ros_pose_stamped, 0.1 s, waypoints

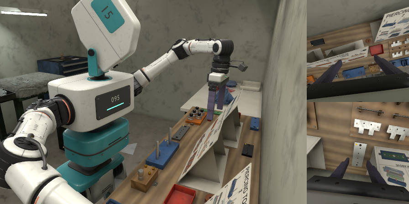R 624 -420 86, 20 3 -98, -11 99 0, 68. L 484 233 357, 0 0 -100, 0 -100 0, 128. Base. Camera 702 -623 687, -49 81 -33, 85 52 2
right_pose: {position: {x: 0.6243, y: -0.4197, z: 0.0856}, orientation: {x: -0.056, y: 0.993, z: 0.007, w: 0.104}}
right_gripper: {position: 0.0681}
left_pose: {position: {x: 0.4837, y: 0.2334, z: 0.3575}, orientation: {x: 1.000, y: 0.000, z: 0.000, w: 0.001}}
left_gripper: {position: 0.1280}
base: {forward: 0.0000, left: 0.0000, turn_left: 0.000}

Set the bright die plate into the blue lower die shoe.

right_pose: {position: {x: 0.6261, y: -0.4172, z: 0.0382}, orientation: {x: -0.057, y: 0.993, z: 0.007, w: 0.104}}
left_pose: {position: {x: 0.4837, y: 0.2333, z: 0.3574}, orientation: {x: 1.000, y: 0.000, z: 0.000, w: 0.001}}
base: {forward: -0.0004, left: 0.0000, turn_left: 0.000}
